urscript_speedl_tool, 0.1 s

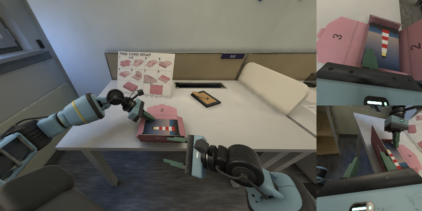R 40 362 204, -80 43 42, 20 -47 86, 63. L -32 392 391, 76 65 -1, -2 0 -100, 0. Base. Camera 1179, 0 61 79, 100 0 0

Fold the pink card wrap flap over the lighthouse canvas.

speedl(in_tool([0.013, 0.072, 0.028, 0.02, 0.00, 0.01]), a=5) # right
rq_move(101) # right
speedl(in_tool([0.000, 0.000, 0.000, 0.00, 0.00, 0.00]), a=5) # left
rq_move(255) # left
set_base([0.000, 0.000, 0.00])
